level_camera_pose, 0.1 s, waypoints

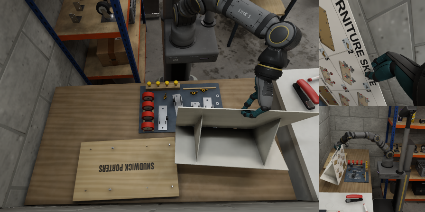R 234 518 231, -38 92 -7, 8 -5 -100, 0, tips 13 33 104, 19 44 105, 6 44 105. Base. Camera 890, -5 90 44, 100 5 0
R558629308462592493508495400000t500500500i500500500m500500500 B500500500

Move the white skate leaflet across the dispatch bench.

R565629306462592490509493401000t502512496i499493497m499495497
